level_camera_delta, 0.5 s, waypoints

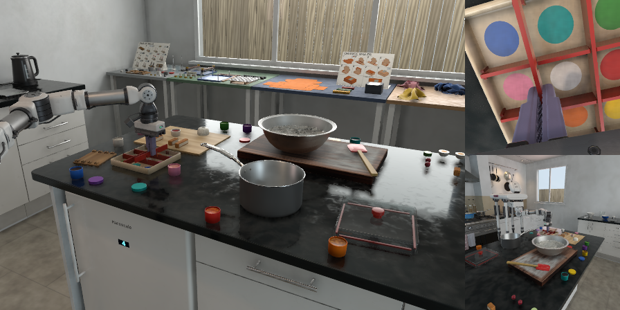R -306 511 1372, 0 100 0, -86 0 52, 3. Base. Camera 557, 0 36 93, 100 0 0

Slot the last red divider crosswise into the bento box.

R502509501501498500497
